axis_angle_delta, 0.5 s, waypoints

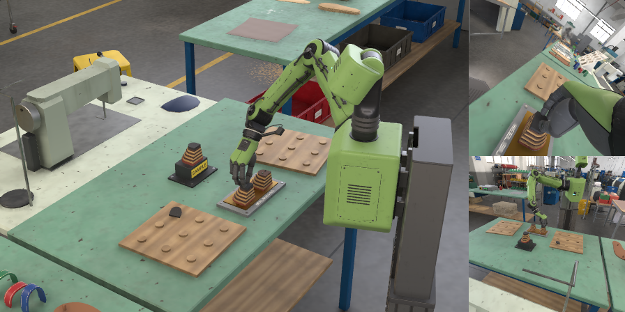R 424 -360 92, 0 4 -100, 37 93 3, 10, tips 17 36 124, 24 62 125, 7 61 125, -10 40 66. Base. Camera -7 1520 1283, 21 -84 -49, -97 -24 -1

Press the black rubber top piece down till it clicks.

position: -0.2 -0.3 0.4; rotation: 0.91 0.40 -0.06 3.3; gripper: 6.1; thumb: -0.3 -3.0 0.1; index: 0.0 1.7 0.0; middle: 0.0 1.9 0.0; ring: 0.0 0.1 0.0
base: 0.0 0.0 0.1
